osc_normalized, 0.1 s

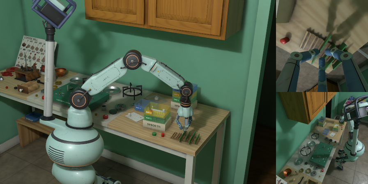R 266 -526 65, 0 0 -100, 14 -99 0, 18, tips 0 -17 146, 15 8 147, -15 8 146. Base. Camera -1435 -1264 1116, 77 48 -41, 53 -85 0

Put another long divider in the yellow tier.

[0.000, 0.000, 0.000, 0.000, 0.000, 0.000, 0.75, 0.000, 0.000, 0.000, 0.000, 0.000, 0.000, 0.000, 0.000, 0.000, 0.000, 0.000, 0.000]
